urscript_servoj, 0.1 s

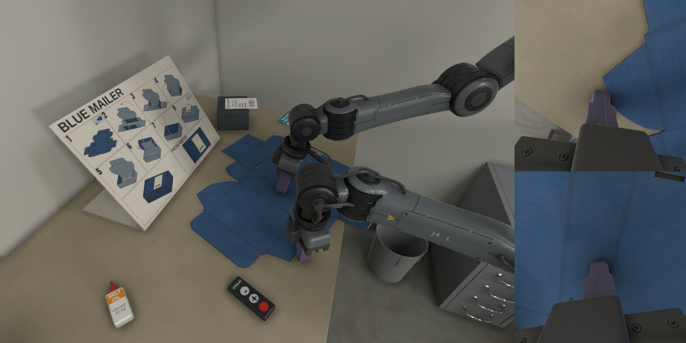R joints 38 -17 -19 42 5 -73 20, 618 23 18, 16 7 -98, 0 -100 -7, 0. L joints 16 0 -11 80 26 -97 21, 515 209 12, -1 -1 -100, 59 -81 0, 0. Torso joints 539. Base. Camera 499 599 582, 24 -71 -66, -94 -33 2
servoj([0.6607, -0.2982, -0.3232, 0.7382, 0.0915, -1.2726, 0.3447]) # right
rq_move(255) # right
servoj([0.2776, -0.0030, -0.1837, 1.3997, 0.4552, -1.6948, 0.3599]) # left
rq_move(255) # left
set_torso([0.539])
set_base([0.000, 0.000, 0.0000])

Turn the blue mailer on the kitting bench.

servoj([0.6616, -0.2976, -0.3212, 0.7273, 0.0897, -1.2635, 0.3443]) # right
servoj([0.3511, -0.0173, -0.1438, 1.2975, 0.4322, -1.6531, 0.3428]) # left
rq_move(254) # left
